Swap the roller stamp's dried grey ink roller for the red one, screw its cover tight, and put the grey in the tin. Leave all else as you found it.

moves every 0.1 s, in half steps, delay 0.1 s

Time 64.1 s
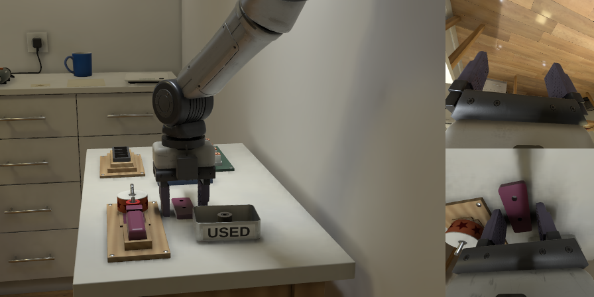C514 R488591491500600500598500520050e525490443 L380541479500600500406500467094e333523418

hold
hold
hold
hold
hold
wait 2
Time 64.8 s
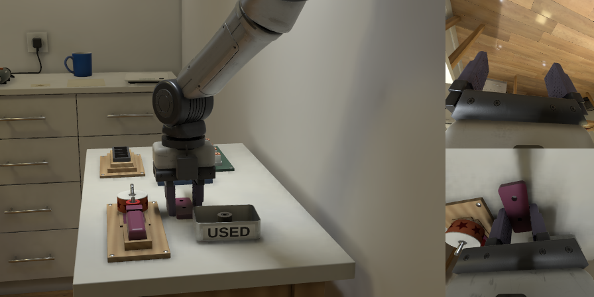C514 R488591491500600500598500520032e525490443 L380541479500600500406500467094e333523418

hold
R500500500500500500490
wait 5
R500484500
R500468500
R501450502
R499442498
R489442493
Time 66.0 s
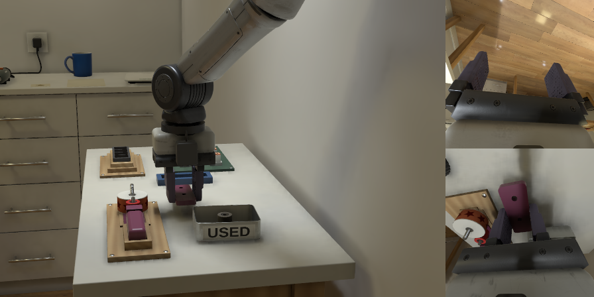C514 R488582491500600500598500520032e528484442 L380541479500600500406500467094e333523418

R477450483
R460466470
R451482461
R451498461
R463506471
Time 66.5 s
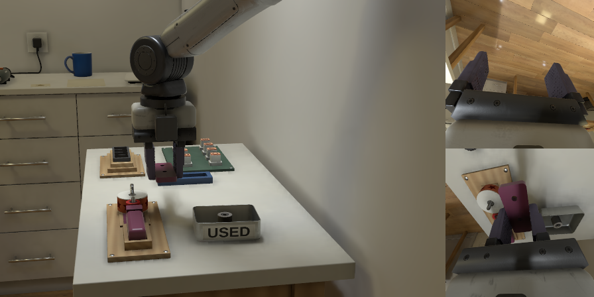C514 R478574484500600500598500520032e530481442 L380541479500600500406500467094e333523418

R479506484
hold
hold
hold
R489498493
R477498483
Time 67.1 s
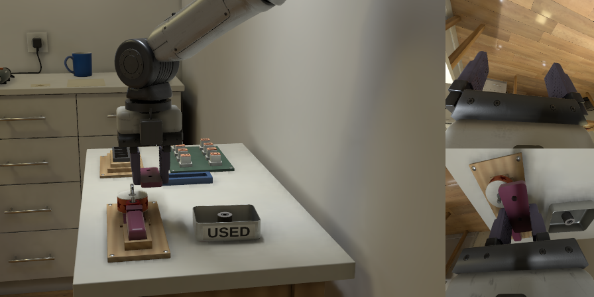C514 R475575482500600500598500520032e529483442 L380541479500600500406500467094e333523418

R469502478
R470506480
R481510488
R493512495
hold
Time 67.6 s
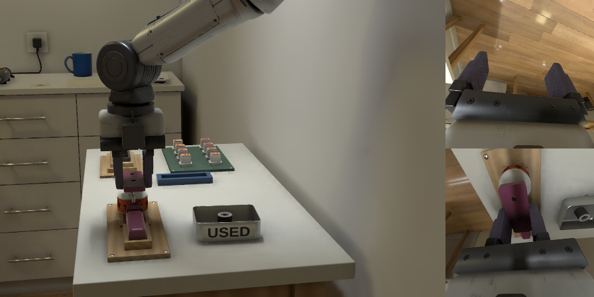C514 R469576478500600500598500520032e528486442 L380541479500600500406500467094e333523418

hold
hold
R502502499
R502508499
R502512499
R500512500
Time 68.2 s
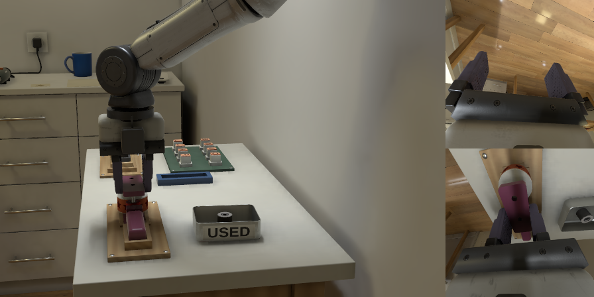C514 R469578478500600500598500520032e527487442 L380541479500600500406500467094e333523418

R500510500
R500512500e496502505
R500512500
R501512502
R500508500
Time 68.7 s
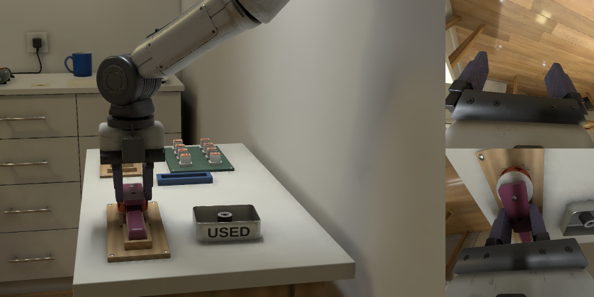C514 R469581478500600500598500520032e526488442 L380541479500600500406500467094e333523418

R500504500
hold
hold
R500502500500500500511
hold
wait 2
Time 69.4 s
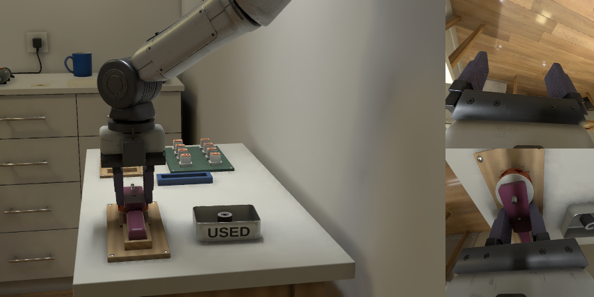C514 R469582478500600500598500520038e526488442 L380541479500600500406500467094e333523418

hold
hold
R500494500
R500486500
R498478501
R500472500
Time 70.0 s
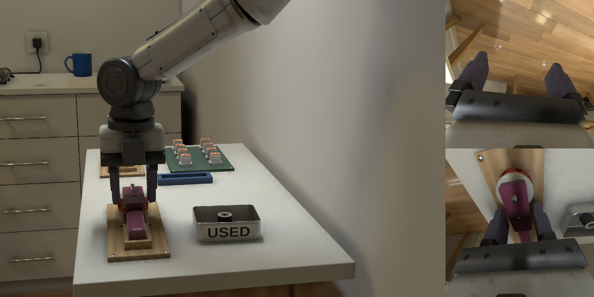C514 R469580478500600500598500520043e527487442 L380541479500600500406500467094e333523418

R498470513500502500500
R494470538500504500500
R485476563500506500500
R482488577500508500500
R480500583500508500500
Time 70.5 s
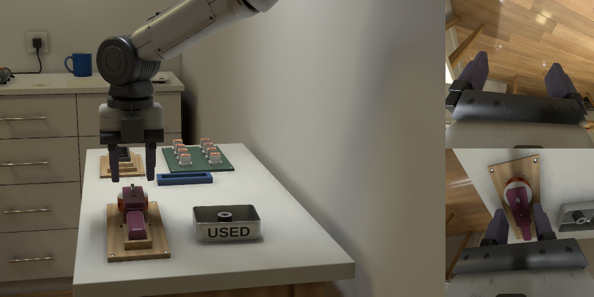C514 R467573487500600500599500517043e524487446 L380541479500600500406500467094e333523418

R479506585500508500500
R482508577500508500500
R484508562500508500500
R492506539
R496504518
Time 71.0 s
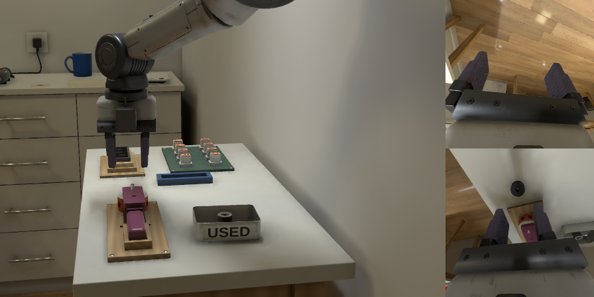C514 R463575506500600499600500510043e515494453 L380541479500600500406500467094e333523418

hold
hold
hold
hold
R500518500
R498536501
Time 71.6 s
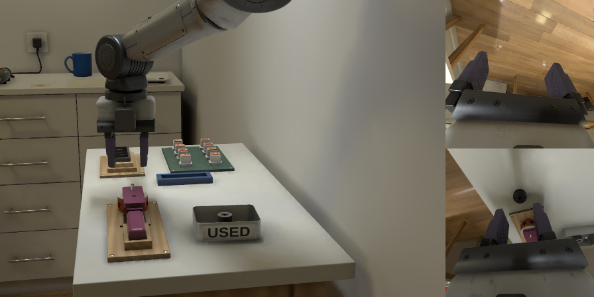C514 R463575507500600500600500509043e514495454 L380541479500600500406500467094e333523418

R497552499
R500554500
R500548500
R500536500
R500524500
